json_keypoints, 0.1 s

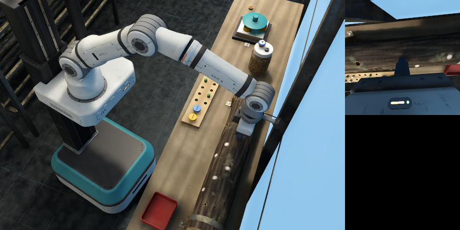R 708 71 147, -9 -2 -100, 19 -98 0, 0. Base. Camera 839 -567 1161, -30 47 -83, 84 54 0
{"arm": {"points": [718.7, 73.4, 266.2, 705.7, 80.5, 146.7, 709.6, 60.9, 146.7]}, "base": [0.0, 0.0, 0.000]}

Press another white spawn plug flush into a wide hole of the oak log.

{"arm": {"points": [709.2, 86.0, 272.0, 694.1, 92.9, 152.8, 697.9, 73.3, 152.8]}, "base": [-0.1, 0.0, 0.000]}
